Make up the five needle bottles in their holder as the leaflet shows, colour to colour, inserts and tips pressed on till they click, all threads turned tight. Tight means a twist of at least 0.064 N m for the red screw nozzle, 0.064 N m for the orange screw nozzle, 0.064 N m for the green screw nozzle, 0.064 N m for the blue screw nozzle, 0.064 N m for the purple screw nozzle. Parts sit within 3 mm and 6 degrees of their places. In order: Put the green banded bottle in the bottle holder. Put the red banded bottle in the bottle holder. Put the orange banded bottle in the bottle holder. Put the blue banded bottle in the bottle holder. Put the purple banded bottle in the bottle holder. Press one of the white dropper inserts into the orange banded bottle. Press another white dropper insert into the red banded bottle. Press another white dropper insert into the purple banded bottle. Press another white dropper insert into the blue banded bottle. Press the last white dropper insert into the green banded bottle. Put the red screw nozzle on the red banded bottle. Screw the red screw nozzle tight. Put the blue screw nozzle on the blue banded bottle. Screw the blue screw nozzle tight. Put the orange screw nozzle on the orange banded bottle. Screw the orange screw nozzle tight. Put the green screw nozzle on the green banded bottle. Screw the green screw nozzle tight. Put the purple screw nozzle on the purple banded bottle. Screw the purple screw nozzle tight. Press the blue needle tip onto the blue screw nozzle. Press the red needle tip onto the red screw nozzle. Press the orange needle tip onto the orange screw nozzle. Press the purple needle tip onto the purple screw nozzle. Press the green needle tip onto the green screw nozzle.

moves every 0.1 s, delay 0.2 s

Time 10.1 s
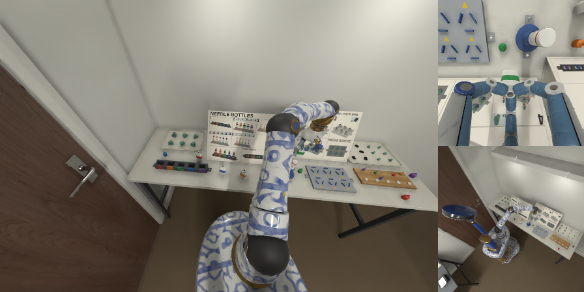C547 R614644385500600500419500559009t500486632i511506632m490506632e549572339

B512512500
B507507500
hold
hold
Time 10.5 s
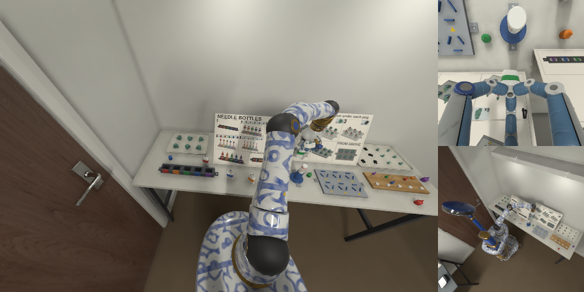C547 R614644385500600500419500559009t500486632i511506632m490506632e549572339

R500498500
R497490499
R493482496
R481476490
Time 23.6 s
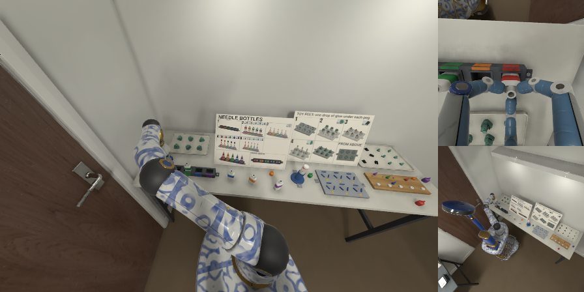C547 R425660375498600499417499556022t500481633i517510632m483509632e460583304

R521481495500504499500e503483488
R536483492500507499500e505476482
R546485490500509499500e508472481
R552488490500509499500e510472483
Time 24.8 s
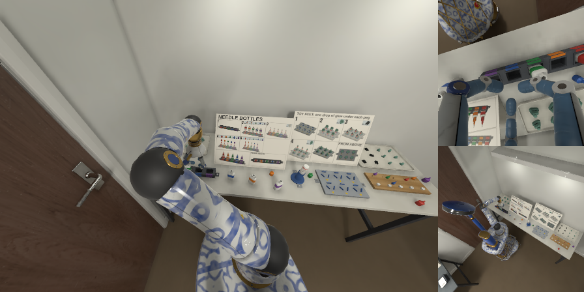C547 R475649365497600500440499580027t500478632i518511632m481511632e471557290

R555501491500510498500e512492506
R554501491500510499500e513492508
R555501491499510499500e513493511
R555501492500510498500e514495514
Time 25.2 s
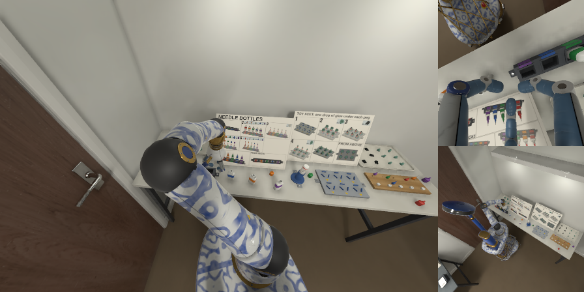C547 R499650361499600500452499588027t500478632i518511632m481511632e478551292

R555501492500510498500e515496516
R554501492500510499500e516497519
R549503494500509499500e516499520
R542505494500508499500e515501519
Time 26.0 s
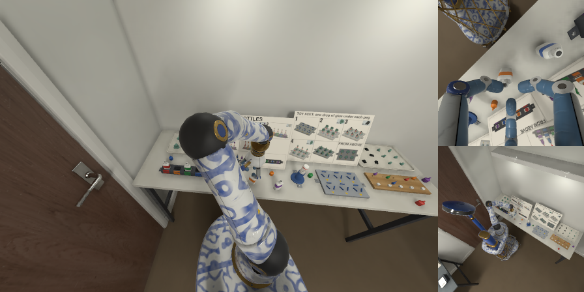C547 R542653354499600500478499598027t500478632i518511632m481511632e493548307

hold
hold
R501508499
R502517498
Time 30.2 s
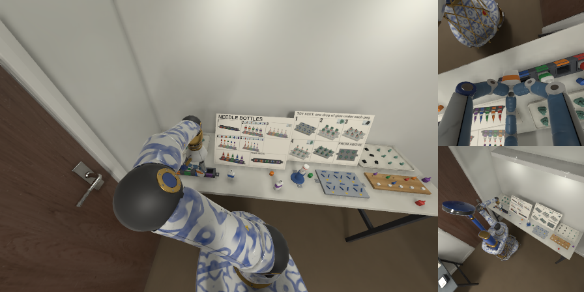C547 R474641353501600500441501581009t500488632i511506632m489506631e472552277

R455503529500492501500
R459508533500492501500
R468517531500492502500
R477523525500493502500
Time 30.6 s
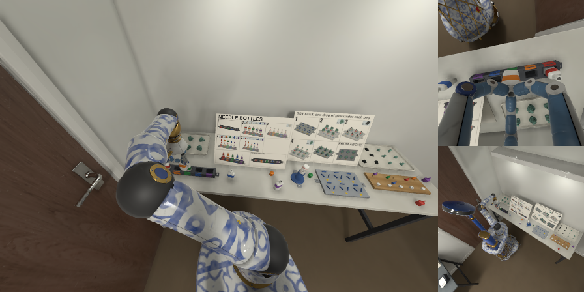C547 R450639365502600500430502571009t500488632i511506632m489506631e465564289

R487523515500495502500e493520517
R495520508500496502500
R499512503
R500504502501500501500
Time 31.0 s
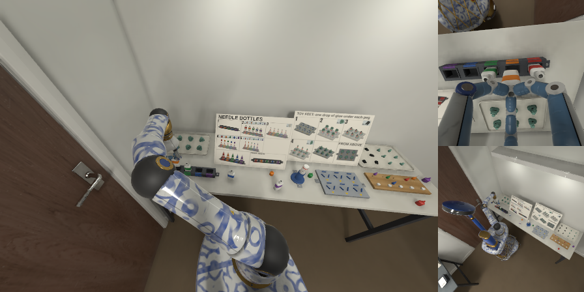C547 R441647373501600499424501564009t500488632i511506632m489506631e462572297

R501500501
hold
hold
hold
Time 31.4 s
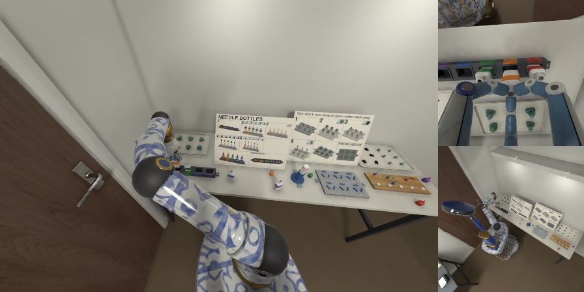C547 R440650374500600500422500563009t500488632i511506632m489506631e462573298

R501507499500501500500
R501514497499503501500
R501517498
R501518499
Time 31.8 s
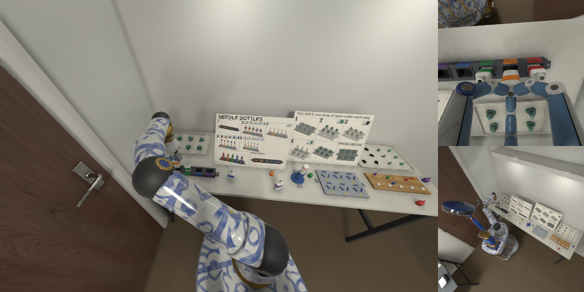C547 R440651374500600500423500564009t500488632i511506632m489506631e461573298

R500515500
R500510500t500506496i490495493m509495494
Rt500502499i496498498m503498498
Rt500499500i501500500m499500500
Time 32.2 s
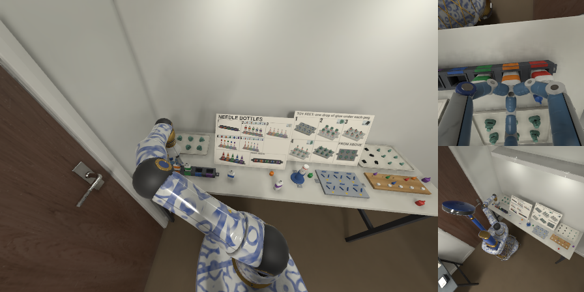C547 R441659373499600499424500565009t500488632i511506632m489506631e461576299

Rt500498500i501501500m499501500
Rt500498500i502501500m498501500
Rt500498500i502501500m498501500
Rt500496500i503502500m496502500
Rm497502500
R500500500t500497500i502501500
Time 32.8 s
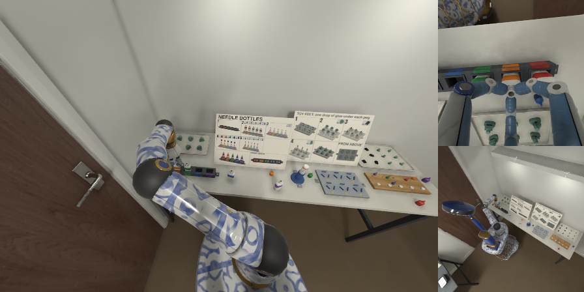C547 R441660373499600499424500565015t500485632i514508632m487507632e460576299

hold
Rm499501501
Rt500499501
hold
Ri501501500
hold
R500499500t500498500i503502501m497501500
R501492500
R504484499i502501500m498501500
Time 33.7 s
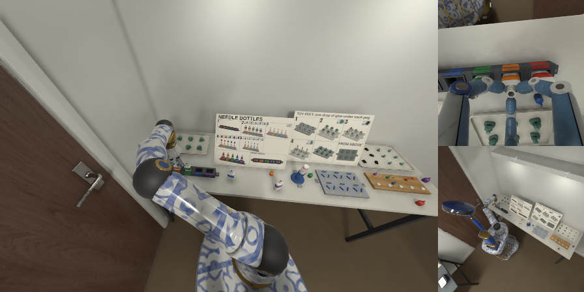C547 R440660373499600499424500565023t500480633i517510632m484510633e460576299

R517483496500501500500e504488492
R532487494500502499500e505484489
R542492492500502499500e509480490
R548496492500503499500e511480491
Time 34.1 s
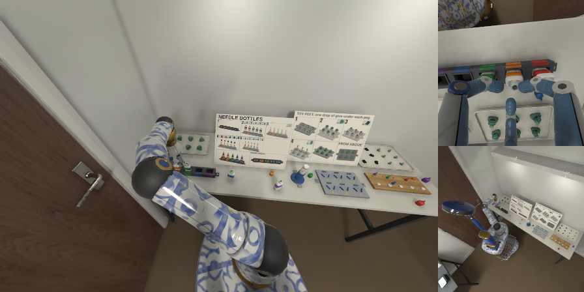C547 R444655372499600499425500566027t500479633i519511633m481511633e462572297

R551497491500503499500e512481493
R551497491500502499500e513482495
R551498491500502499500e513483498
R551498491500503499500e513485500
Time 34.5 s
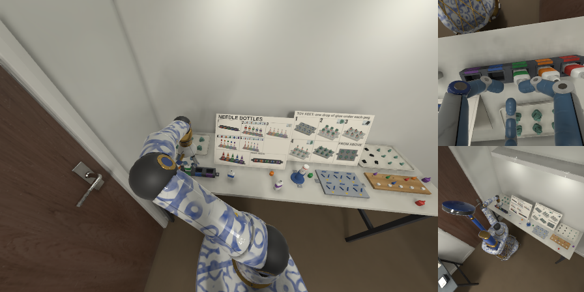C547 R464653369499600500427500569027t500479633i519511632m481511633e467563293

R551498491500503499500e514486501
R551498491500503499500e515487503
R551498491500503499500e516487505
R550498492500502499500e516489507
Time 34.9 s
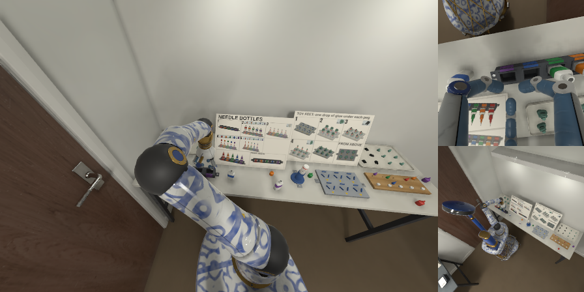C547 R487652364499600500430499571027t500478633i519511632m481511633e473556293

R545499493500502499500
R538501493500502499500
R526505495500502499500
R516508497
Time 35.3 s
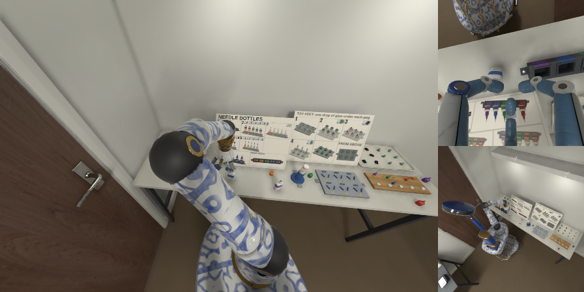C547 R508652360499600500433499574027t500478633i519511632m481511633e481550295

R507505499
R502501500
hold
hold
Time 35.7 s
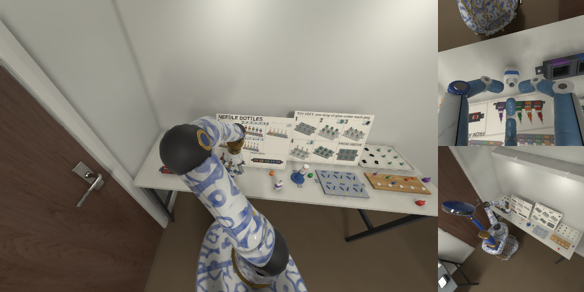C547 R516654359499600500434499575027t500478633i519511632m481511633e484549298

R499509502
R499517503
R500517503e493511511
R500513501e494509508
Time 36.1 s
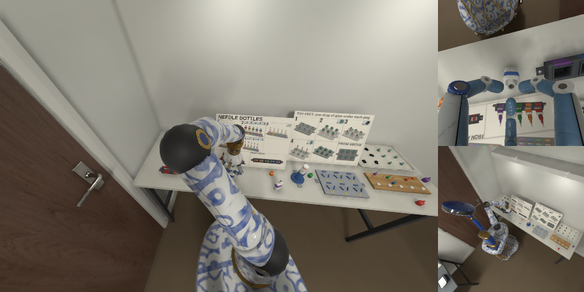C547 R516657359500600500434500575027t500478633i519511632m481511633e483550299

R500508499500500500500e498504505
Re500500501
R500500500
Rt500504500i498499500m502499500
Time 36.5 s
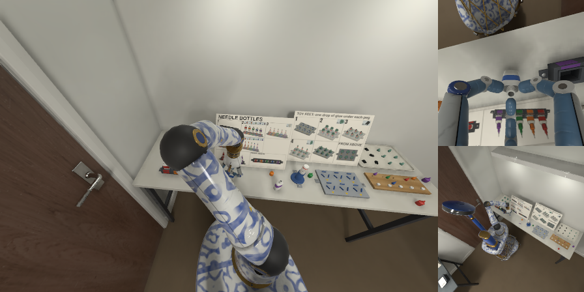C547 R516662360500600500434500575027t500478633i519511632m481511633e481554303

Rt500506500i496498500m504498500
Rm504498500
Rt500504500i496498500m504498500
Rt500504500i496497500m504497500
Rt500504500i496497500m504497500
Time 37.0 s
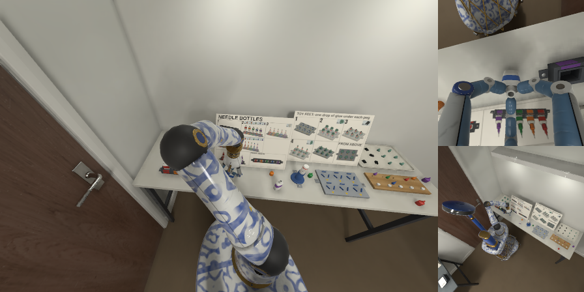C547 R516662360500600500434500575020t500484633i516510632m484509633e481554303

Rt500504500i496497500m504497500
Rt500500499i499500500m501500500
Rt500503497i495497496m505497496
Rt500507494i490495492m510495492
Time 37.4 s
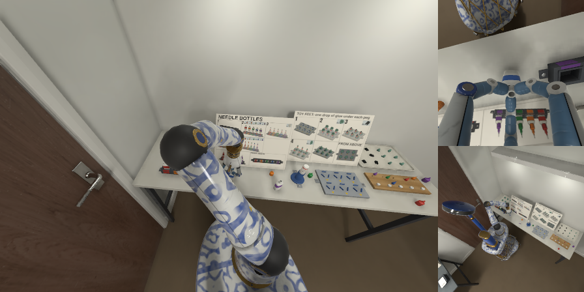C547 R516662360500600500434500575012t500487633i513507633m487507633e481554303

Rt500510493i487493489m513493489
Rt500509494i488493491m512493491
Rt500508495
hold
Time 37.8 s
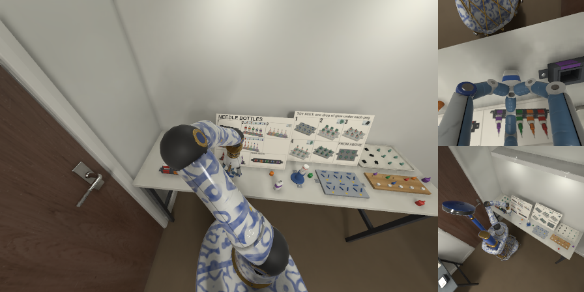C547 R516662360500600500434500575009t500488631i512507631m489506632e481554303

hold
R499495500
R497490501
R489486503500498500500
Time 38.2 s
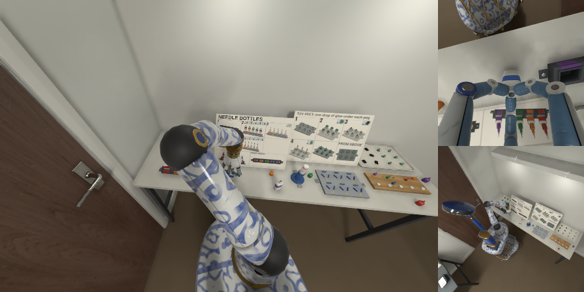C547 R516662360500600500434500575009t500488632i512507632m489506632e481553303

R479483506500496500500
R469481508500495500500
R462480510499494500500e490502486
R458482510499493500500e488505489
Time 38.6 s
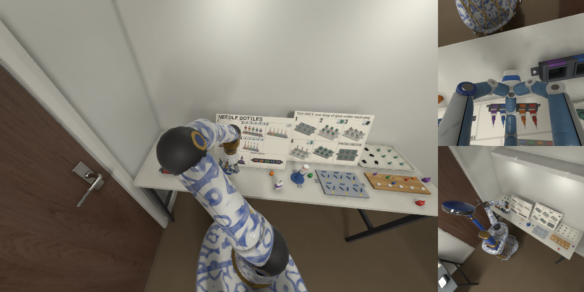C547 R511656361500600500432500573009t500488632i512507632m489506632e481552299

R456486510500493500500e489506492
R455492510500494501500e489508495
R455497509500494501500e489511499
R459501508500494501500e489511501
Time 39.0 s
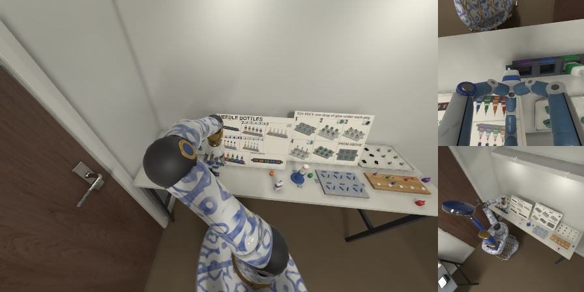C547 R493648366501600500425501566009t500488632i512507632m489506632e476554294

R467504506500495501500
R477507505500497501500
R487508503500498501500
R494505501
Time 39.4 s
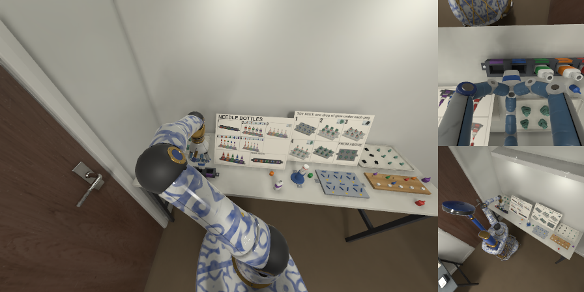C547 R475648369501600500419501559009t500488632i512507632m489506632e471559294

hold
R500500500
hold
R501501500
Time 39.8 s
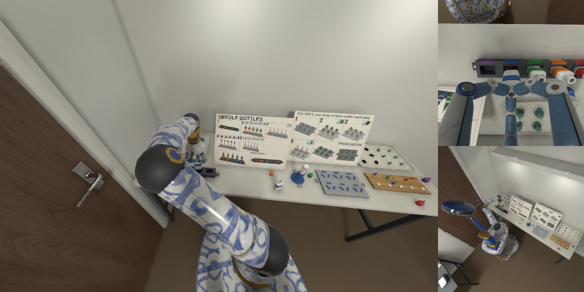C547 R471650370500600500418500558009t500488632i512507632m489506632e470560295

R501508499500503500500
R502514498500506500500
R501518498500505499500
R501518499
R501515500
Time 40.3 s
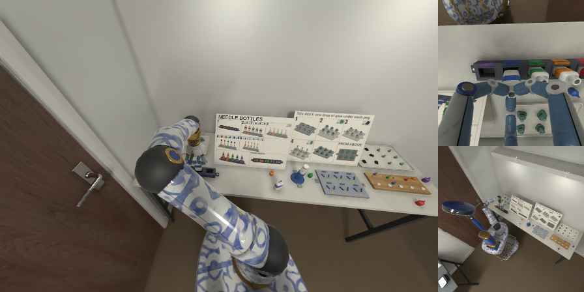C547 R472654370500600499421500561009t500488632i512507632m489506632e469561295

R501511500t500506496i491495493m509495494e496506502
Rt500502499i497498498m503498498e497504500
R500501499t500499500i500500501m499500500
Rt500498500i501501500m499501500
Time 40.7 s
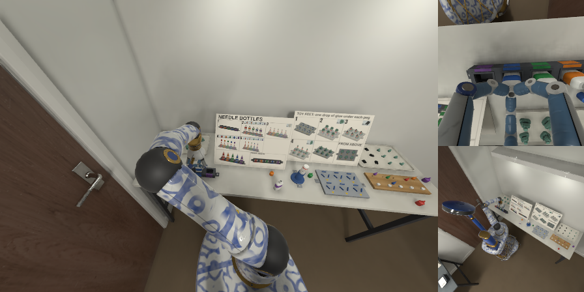C547 R472660370501600499422501563009t500488632i512506631m489506632e467565297

Rt500498500i501501500m498501500
Rt500497500i502501500m498501500
Rt500496500i504502500m496502500
hold
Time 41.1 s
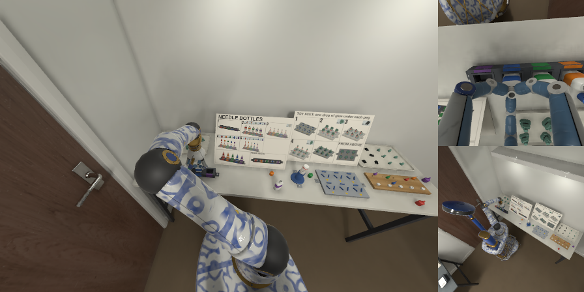C547 R472661369501600500422501563013t500486632i513507632m488507632e467565297

Rt500497500i502501500
Rm499501501
Rt500498501m499501501
hold
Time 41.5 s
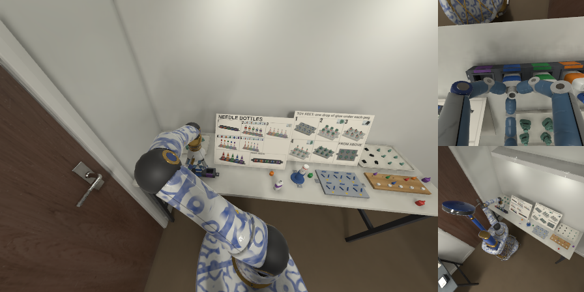C547 R472661369501600500422501563021t500482632i517509632m484509632e467565297

Ri500501501
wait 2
R502491500t500498500i502501500m498502500
R506483499500499500500
R520484496500497501500t500498500m498501500
R536489492500495500500e514483497
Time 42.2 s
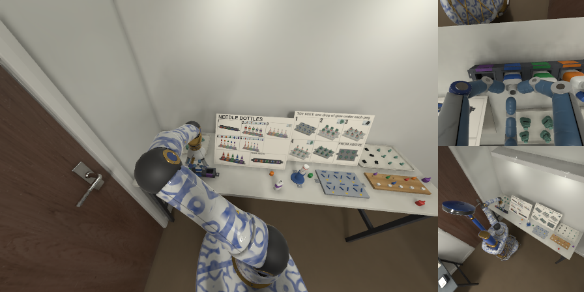C547 R473658369501600500422501563025t500480633i518510633m483510633e467564296

R547493490500493500500e516482498
R551496488500493500500e520481502
R553497489500493500500e522482504
R552498488500493499500e522484505
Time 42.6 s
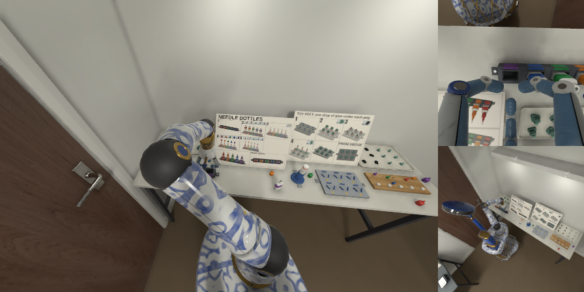C547 R489654366500600500417500556027t500478633i519511633m481511633e474556295

R552498488500494499500e523486506
R553497489500493499500e524487507
R553497488499493499500e524488508
R553498488499494499500e525490509
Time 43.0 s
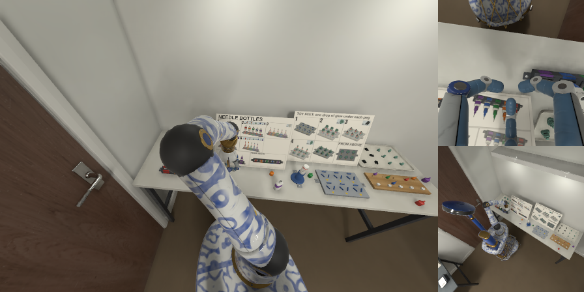C547 R512654360499600500412499547028t500478633i519511633m481511633e484548297

R553498488500493499500e525491510
R553498488500493499500e526492511
R552498489500493499500e526494512
R553498489500493499500e526497512
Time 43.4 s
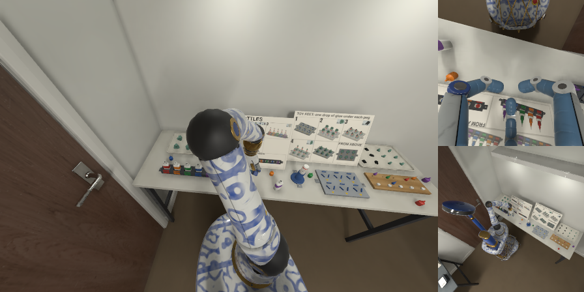C547 R539653354499600500407499536028t500478633i519511633m481511633e500542302

R553498488500494500500e527499513
R551499488499494500500
R546500490499494499500
R540502492500495499500
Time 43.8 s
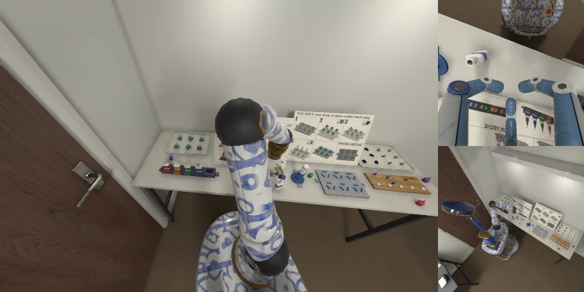C547 R559652349499600500404499527028t500478633i519511633m481511633e509541306

R529506493500496499500
R518508496500497499500
R508505499
hold
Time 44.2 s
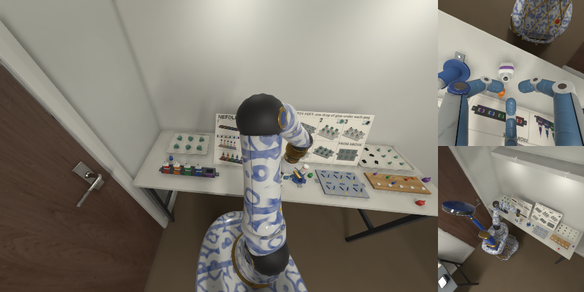C547 R575654345499600500402499519028t500478633i519511633m481511633e520542312

hold
hold
hold
R502508498e501504507
R503516497e504507512
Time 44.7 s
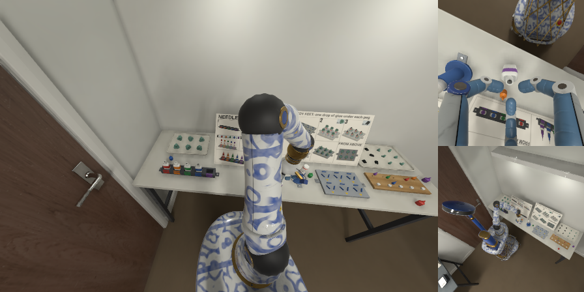C547 R576655345500600500402500519028t500478633i519511633m481511633e521542313

R503517498e505507511
R501513498e504505508
R500507499e502503504
R500502500
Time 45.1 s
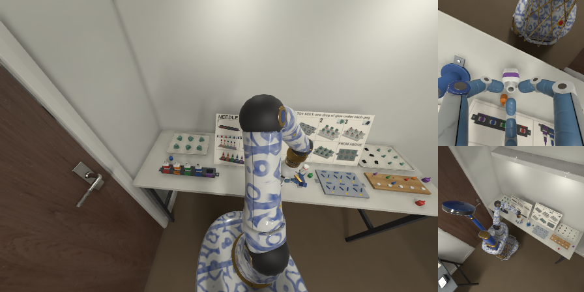C547 R577660344500600500402500519028t500478633i519511633m481511633e522545317

hold
Rt500504500i498499500m503499500
Rt500506500i496498500m504497500
Rm504497500
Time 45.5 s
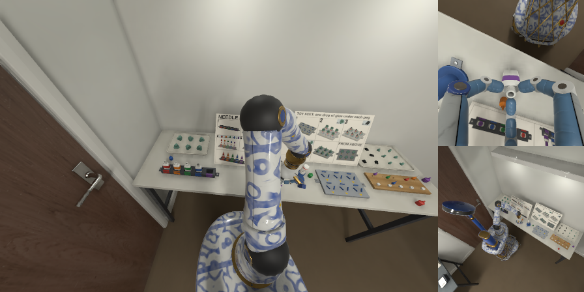C547 R577662344500600500402500519027t500478633i519511633m481511633e523546318

Rt500504500i496497500m504497500
Rt500504500i496497500m505498500
Rt500504500i496497500m505498500
Rt500504500i495498500m505498500
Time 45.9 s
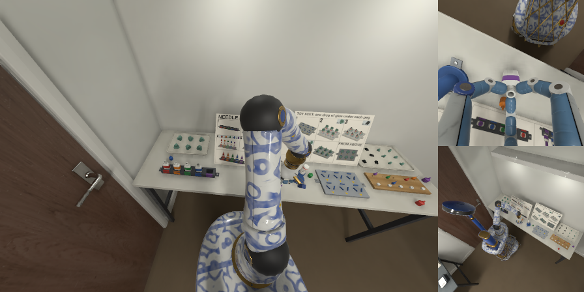C547 R577662344500600500402500519016t500485633i515508633m486508633e523546318

Rt500500499i499500499m501499499
Rt500503497i494497495m506496495
Rt500507494i490494491m510494491
Rt500509493i487492489m513493489
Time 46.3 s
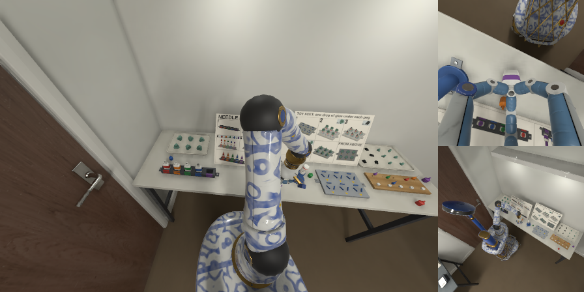C547 R577662344500600500402500519012t500487633i513507633m488507633e523546318

Rt500509494i488493491m512493491
hold
hold
hold
hold
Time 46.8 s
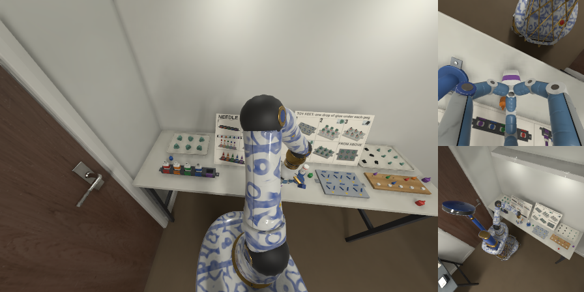C547 R577662344500600500402500519009t500488632i512506631m489506632e523546318

hold
R500500501
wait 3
R497495500
R492490502500501500500
R482489505500503500500
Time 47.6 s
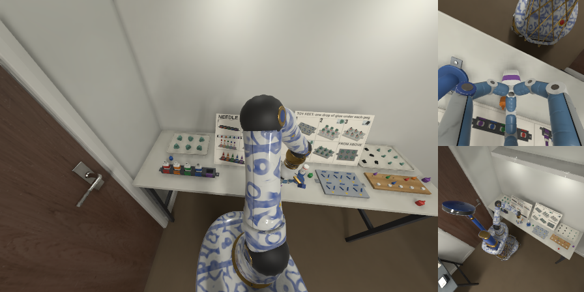C547 R577662345500600500402500519009t500488632i512506631m489506632e522545317

R470490508500504500500
R459491510500505500500e473495484
R452492512500507500500e469497484
R449493513500507500500e470499483
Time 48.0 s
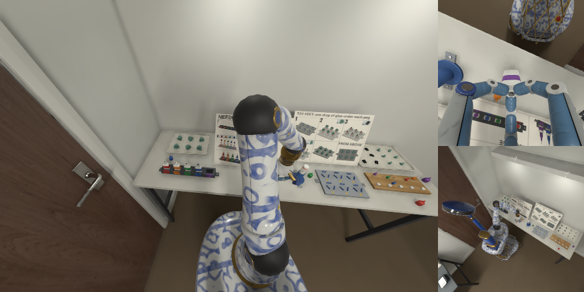C547 R569658347500600500403500523009t500488632i512506631m489506632e517543313

R449493513500506500500e472500483
R448494513500507501500e474502484
R448494513500507501500e474504486
R449494514500507501500e475506487
